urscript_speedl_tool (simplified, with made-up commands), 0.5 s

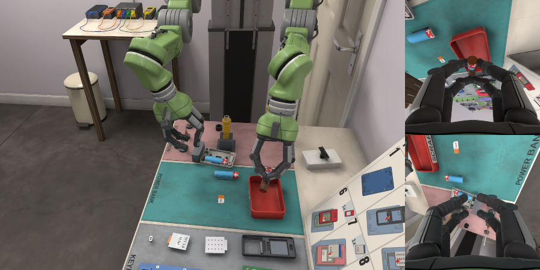R -46 510 649, 34 94 4, -94 34 5, 15, tips 18 -15 146, 18 15 146, -18 16 147, -18 -16 147. L 144 533 543, -15 93 -34, 92 1 -39, 11, tips 19 13 146, 18 -14 146, -18 -4 143, -18 6 143. Base. Camera 1440, -2 61 80, 100 3 0

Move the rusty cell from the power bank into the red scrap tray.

right: speedl(in_tool([-0.001, 0.000, -0.001, 0.00, 0.00, 0.00]), a=5)
right: rq_move(224)
right: set_thumb([0.000, 0.000, 0.000])
right: set_index([0.000, 0.000, 0.000])
right: set_middle([0.000, 0.000, 0.000])
right: set_ring([0.000, 0.000, 0.000])
left: speedl(in_tool([0.001, 0.001, -0.001, 0.00, 0.00, 0.00]), a=5)
left: rq_move(255)
left: set_thumb([0.000, 0.028, 0.018])
left: set_index([0.002, -0.038, 0.030])
left: set_middle([0.000, -0.037, 0.028])
left: set_ring([0.000, 0.036, 0.026])
set_base([0.000, 0.000, 0.000])
